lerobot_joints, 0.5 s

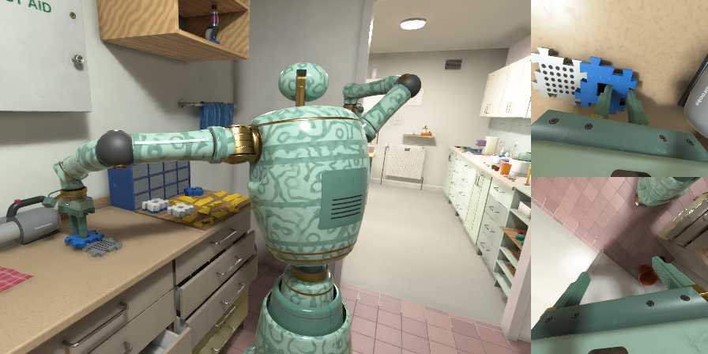R joints 35 137 -19 114 164 -99 33, 326 -467 328, 0 0 -100, 0 100 0, 110. L joints 80 93 -88 75 121 -83 -51, 356 672 30, -1 0 -100, 82 57 -1, 27. Torso joints 234. Base. Camera -662 593 445, 83 -50 -24, -51 -86 4
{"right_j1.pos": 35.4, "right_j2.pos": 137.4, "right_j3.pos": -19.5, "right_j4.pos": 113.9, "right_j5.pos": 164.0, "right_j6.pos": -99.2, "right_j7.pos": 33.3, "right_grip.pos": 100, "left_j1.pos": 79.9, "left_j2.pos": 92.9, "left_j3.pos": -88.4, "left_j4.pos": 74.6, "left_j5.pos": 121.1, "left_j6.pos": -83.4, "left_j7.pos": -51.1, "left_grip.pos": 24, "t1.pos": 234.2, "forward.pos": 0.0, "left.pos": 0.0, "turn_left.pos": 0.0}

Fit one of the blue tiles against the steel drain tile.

{"right_j1.pos": 35.4, "right_j2.pos": 137.4, "right_j3.pos": -19.5, "right_j4.pos": 113.9, "right_j5.pos": 164.0, "right_j6.pos": -99.2, "right_j7.pos": 33.3, "right_grip.pos": 100, "left_j1.pos": 79.3, "left_j2.pos": 92.6, "left_j3.pos": -88.8, "left_j4.pos": 74.2, "left_j5.pos": 121.0, "left_j6.pos": -82.3, "left_j7.pos": -51.6, "left_grip.pos": 12, "t1.pos": 234.2, "forward.pos": 0.0, "left.pos": -0.2, "turn_left.pos": 0.0}
